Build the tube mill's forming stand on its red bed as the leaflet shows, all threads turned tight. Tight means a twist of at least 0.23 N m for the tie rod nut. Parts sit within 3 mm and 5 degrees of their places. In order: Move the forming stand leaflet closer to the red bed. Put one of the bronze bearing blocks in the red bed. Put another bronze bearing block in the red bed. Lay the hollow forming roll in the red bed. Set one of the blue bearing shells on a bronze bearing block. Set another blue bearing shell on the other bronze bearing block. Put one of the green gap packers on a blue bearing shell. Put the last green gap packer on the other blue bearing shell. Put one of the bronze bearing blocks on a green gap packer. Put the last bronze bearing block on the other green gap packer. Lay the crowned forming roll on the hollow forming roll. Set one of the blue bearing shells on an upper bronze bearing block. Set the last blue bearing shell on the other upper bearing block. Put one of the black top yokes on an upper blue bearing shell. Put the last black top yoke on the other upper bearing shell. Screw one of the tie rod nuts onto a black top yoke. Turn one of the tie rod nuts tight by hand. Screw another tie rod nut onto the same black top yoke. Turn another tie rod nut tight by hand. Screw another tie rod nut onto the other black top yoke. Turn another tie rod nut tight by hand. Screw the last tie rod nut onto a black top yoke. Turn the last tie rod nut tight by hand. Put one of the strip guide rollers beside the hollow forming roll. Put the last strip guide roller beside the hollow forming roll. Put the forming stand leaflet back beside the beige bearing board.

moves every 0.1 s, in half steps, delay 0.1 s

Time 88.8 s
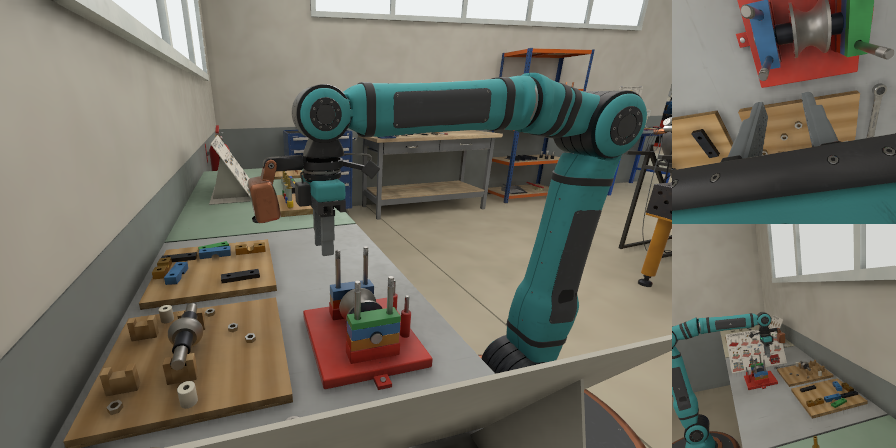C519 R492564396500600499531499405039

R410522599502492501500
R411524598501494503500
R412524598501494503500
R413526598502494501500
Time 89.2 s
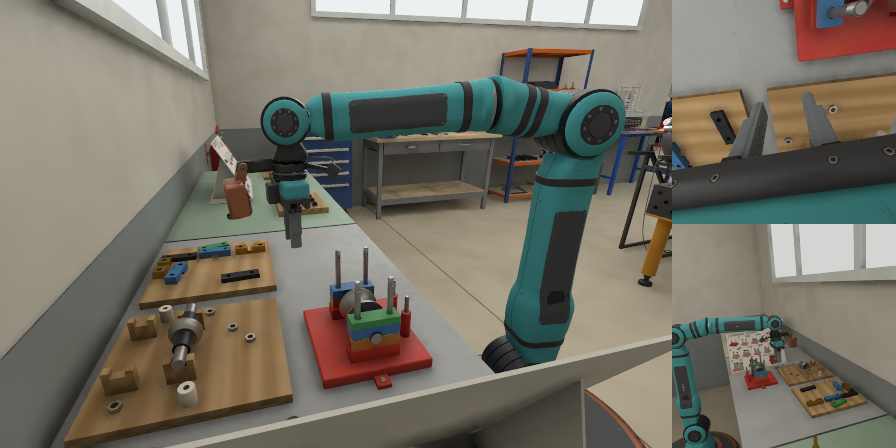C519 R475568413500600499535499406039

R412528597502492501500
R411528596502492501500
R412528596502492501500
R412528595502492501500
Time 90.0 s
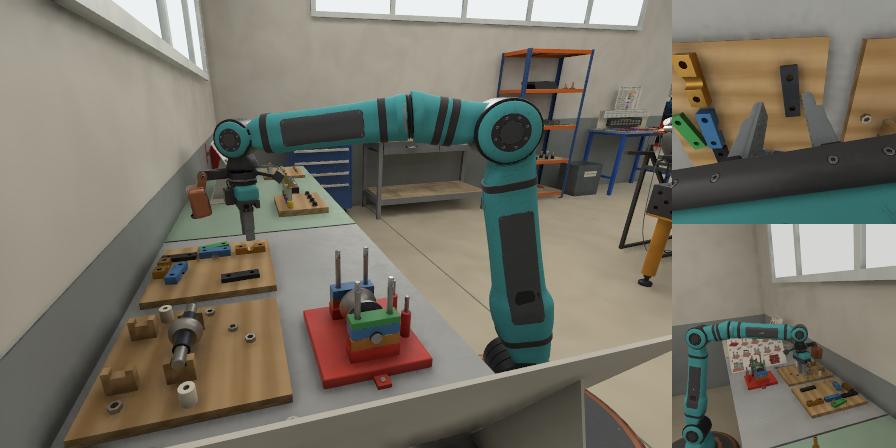C519 R443579448500600500543500410039

R413528593499492502500
R412526595501492503500
R413526595502492501500
R415526593502494501500
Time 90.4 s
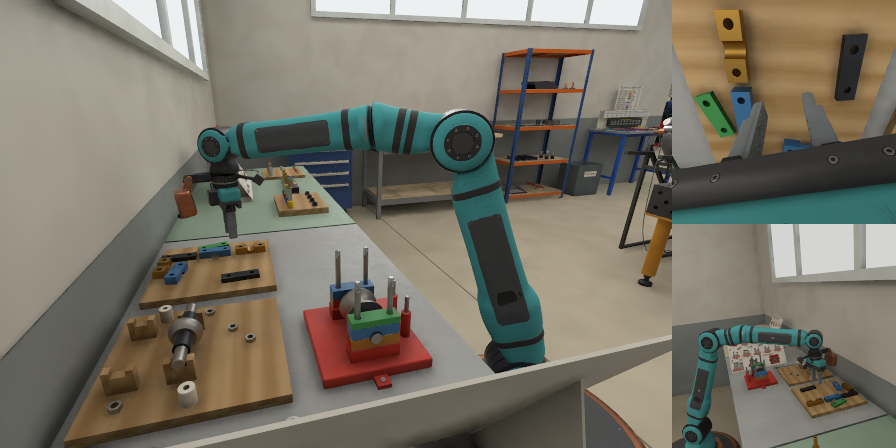C519 R427584465500600499547499412039

R416528591502494501500
R422530582502494501500
R433532573502494501500
R454534552
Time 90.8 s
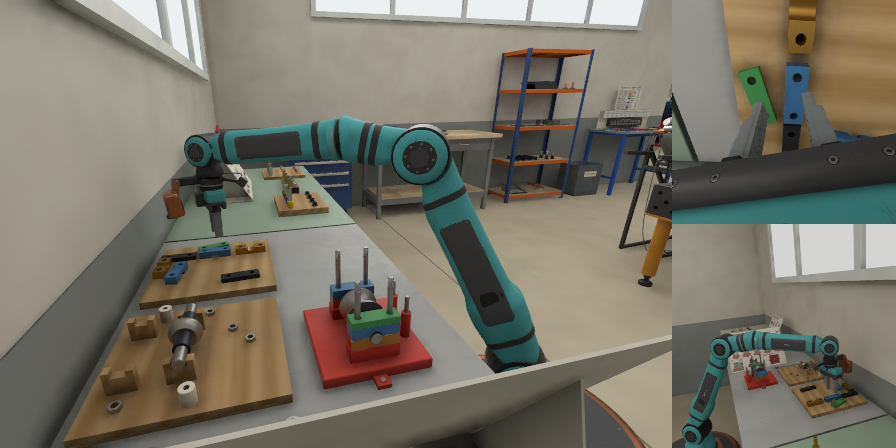C519 R412589481500600500551500414039

R472530532
R489516514
hold
hold
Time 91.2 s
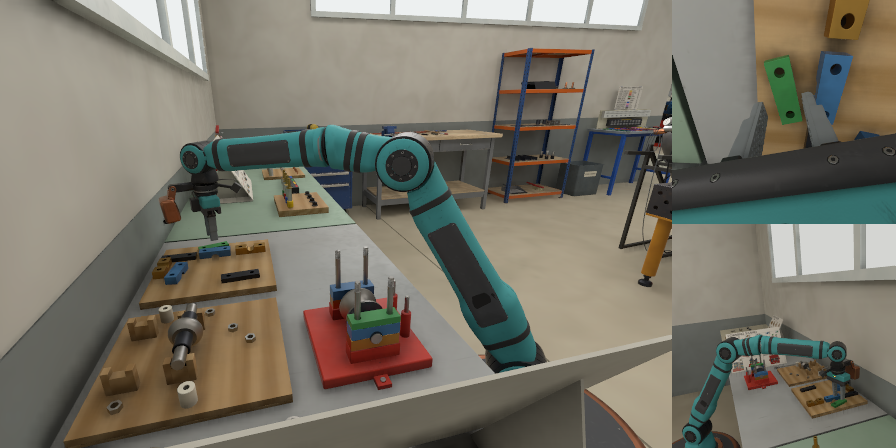C519 R407594486500600500552500414039

R501498498500498500500
hold
hold
hold
hold
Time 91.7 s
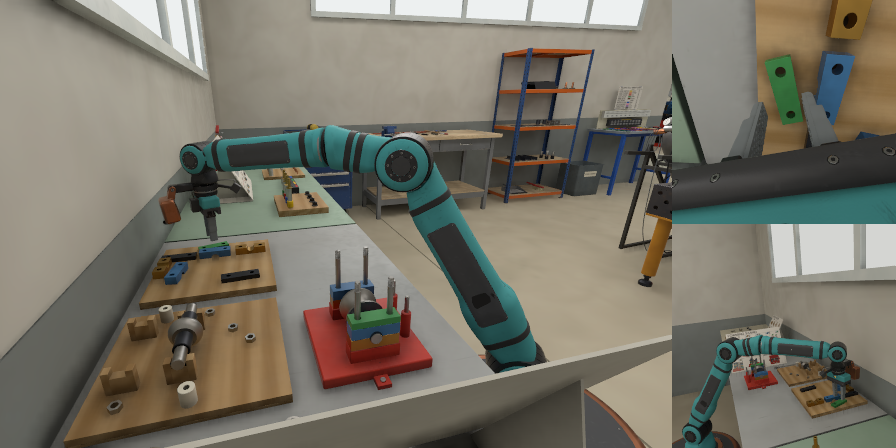C519 R407595486500600500553500415039

hold
R504496498
R505494496
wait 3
R501518498
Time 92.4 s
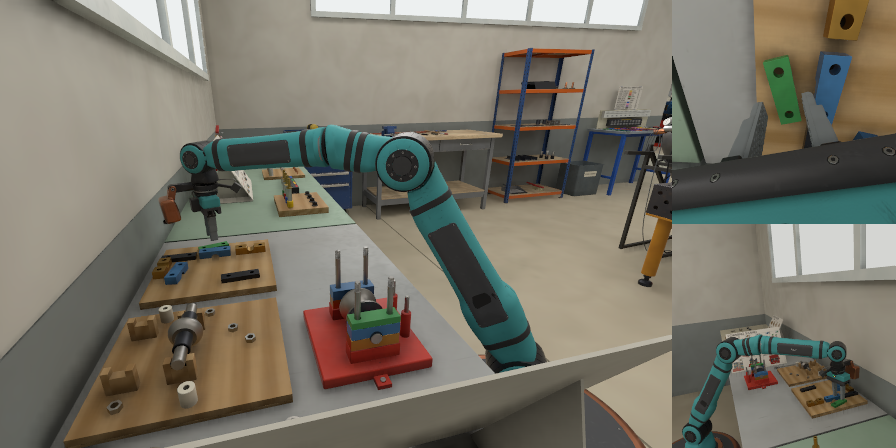C519 R407594486500600500553500415039

R503538499
R503546499
R503538499
R503520499
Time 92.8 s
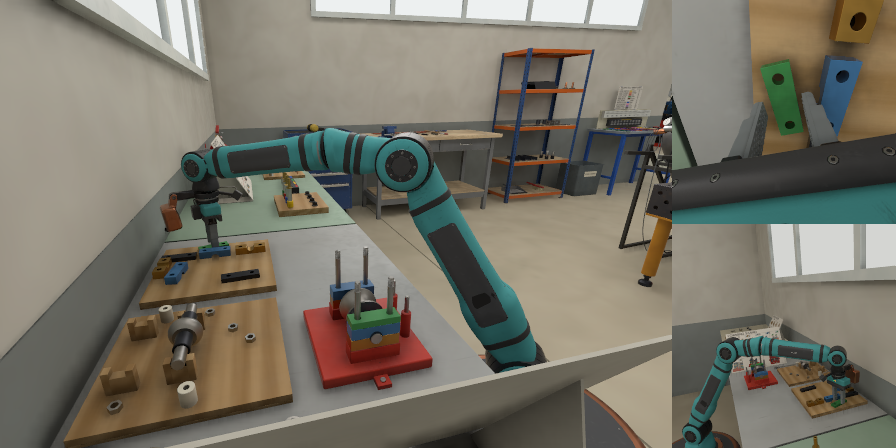C519 R407601486500600500553500415039

hold
hold
hold
R501496498500500500462
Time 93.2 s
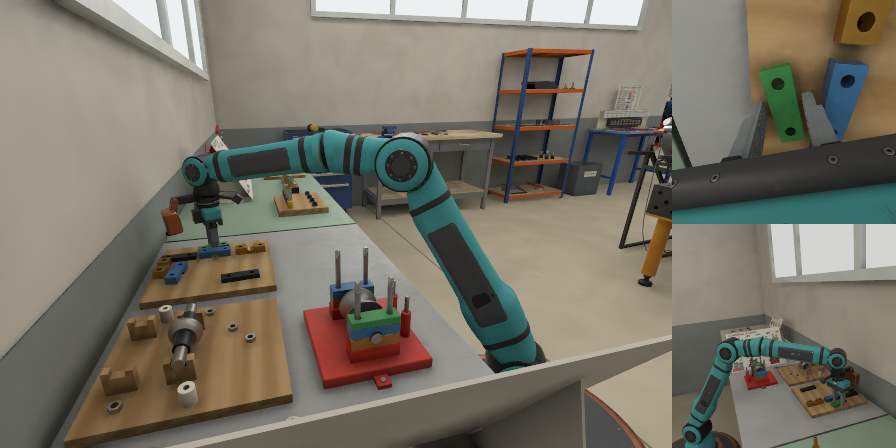C519 R407603486500600500553500415039

hold
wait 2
R504494498
R504476498
R508456495
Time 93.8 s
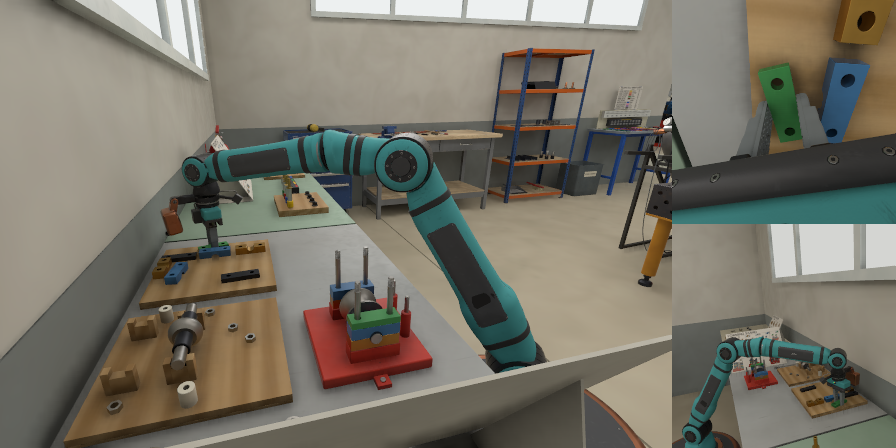C519 R407603486500600500553500415028

R522440483500502500500
R543436465500504500500
R565442444502506501500
R582448430502506501500
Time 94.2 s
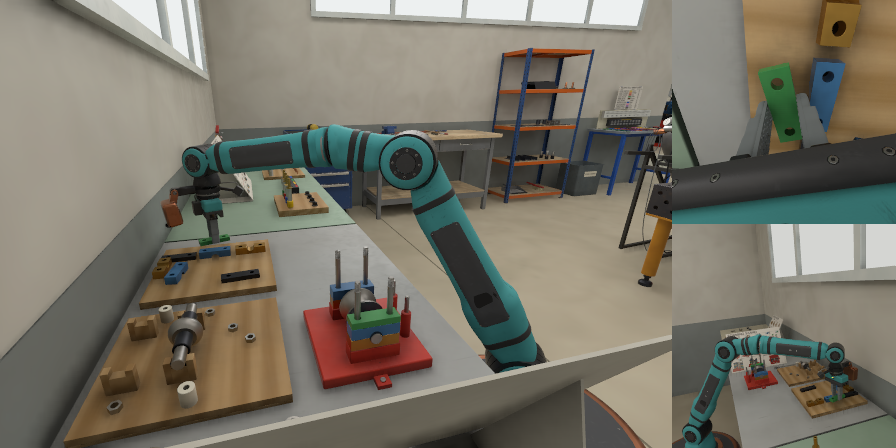C519 R410595484500600500552500414028

R593458420500508500500
R598462418498508499500
R599464418498508499500
R599464417500508500500
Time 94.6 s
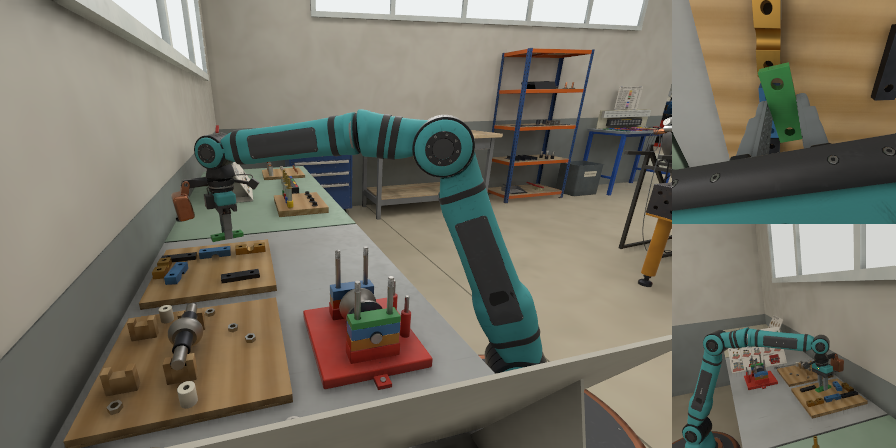C519 R425587471500600500548500412028

R598464416500508500500
R599464416500508500500
R600464416498508499500
R600464417498508499500
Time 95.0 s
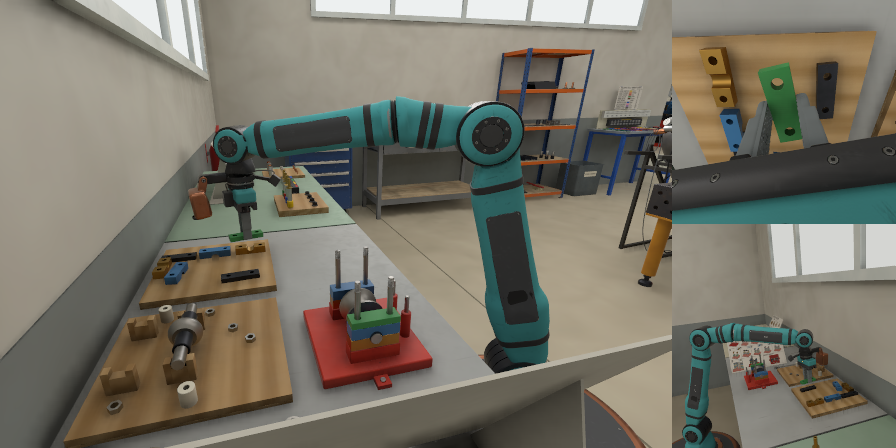C519 R442582456500600501543501410028

R599464416500508500500
R600464415500508500500
R600462415500508500500
R600462416498508499500
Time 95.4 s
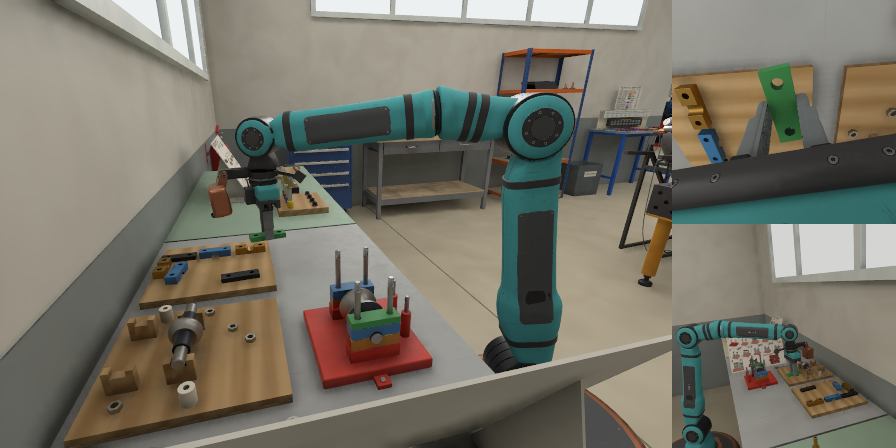C519 R460576441500600501539501408028

R598464417498510499500
R597466416498510499500
R597464417500508500500
R597464418500508500500
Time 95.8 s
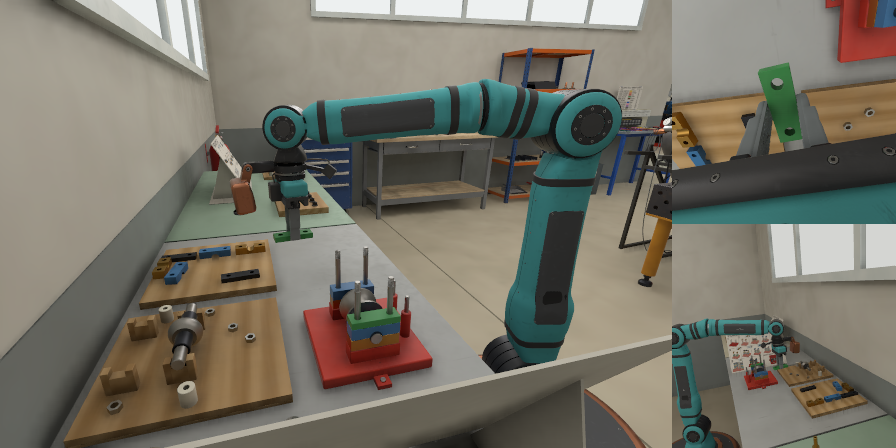C519 R477571426500600500533500406028

R598464417500508500500
R596466420498508499500
R590472426498508499500
R581480432498506499500
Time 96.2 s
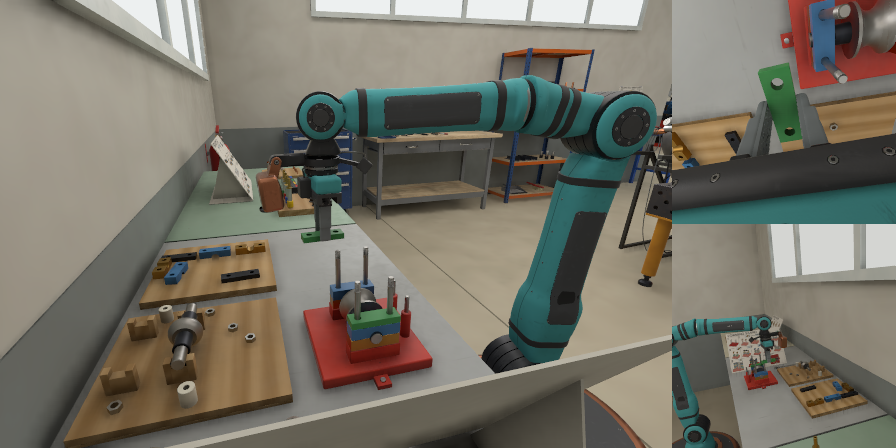C519 R494565412500600501529501404028

R561496449498504499500
R538508467
R519510484498502499500
hold
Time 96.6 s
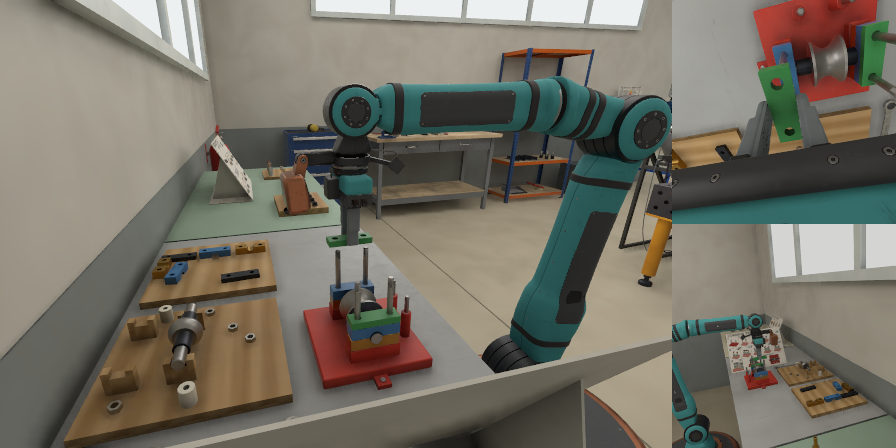C519 R506564402500600500526500403028

hold
hold
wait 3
R501498502
hold
